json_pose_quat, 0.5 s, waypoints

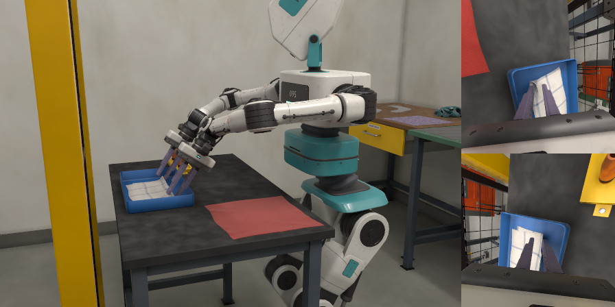R 557 -295 836, 57 -1 -82, -82 1 -57, 22. L 560 -61 835, 56 -1 -83, 83 -1 56, 22. Base. Camera 812 1323 1313, -31 -92 -24, -95 32 -1
{"right": {"position": [0.557, -0.295, 0.836], "rotation": [0.207, -0.669, 0.681, -0.212], "gripper": 0.022}, "left": {"position": [0.560, -0.061, 0.835], "rotation": [0.209, 0.681, 0.671, 0.206], "gripper": 0.022}, "base": [0.000, 0.000, 0.000]}

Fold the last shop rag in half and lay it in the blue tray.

{"right": {"position": [0.508, -0.227, 0.892], "rotation": [0.143, -0.688, 0.696, -0.148]}, "left": {"position": [0.510, 0.005, 0.890], "rotation": [0.145, 0.695, 0.690, 0.144]}}
